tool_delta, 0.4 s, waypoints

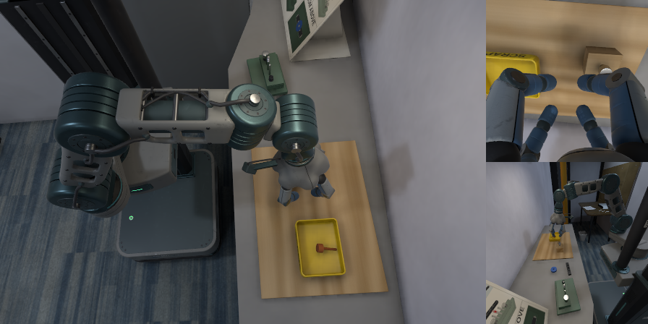R 93 685 252, 16 99 -1, 61 -9 78, 46, tips 0 -33 158, 32 0 157, 0 33 158, -33 0 157. Base. Camera 810, -6 91 41, 100 6 0

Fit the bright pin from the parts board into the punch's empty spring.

R549535502510515493499i501500500m500500500r500500500 B500500500
